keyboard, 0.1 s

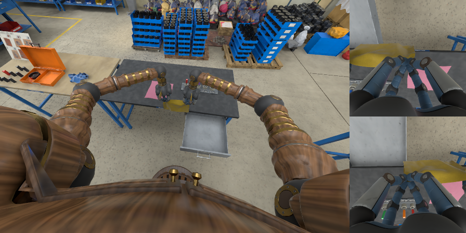R 117 780 592, -5 100 1, -59 -4 80, 2, tips 0 -12 179, 12 -4 177, 0 9 180, -11 1 180. L -79 780 622, 5 100 0, -80 4 -59, 5, tips 0 11 179, 11 1 178, 0 -14 180, -7 -2 179. Base. Camera 1743, 0 86 50, 100 0 0

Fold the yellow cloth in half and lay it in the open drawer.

R> x2 L> x5
